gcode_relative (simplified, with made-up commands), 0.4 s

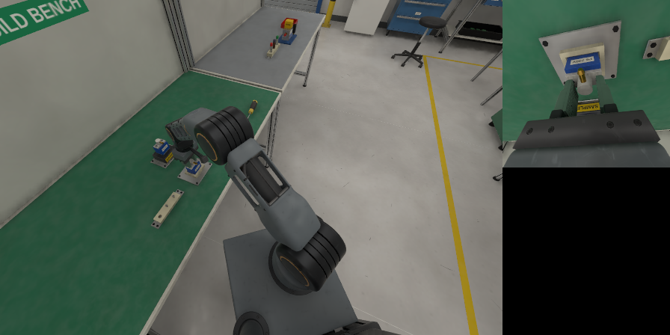R 556 282 76, 5 7 -100, -79 62 0, 32. Base. Camera 10 148 737, 55 -15 -82, -26 -97 0

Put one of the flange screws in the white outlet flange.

G91 G1 X0.0 Y0.3 Z8.7 A0.0 B0.0 C0.0 S22.3
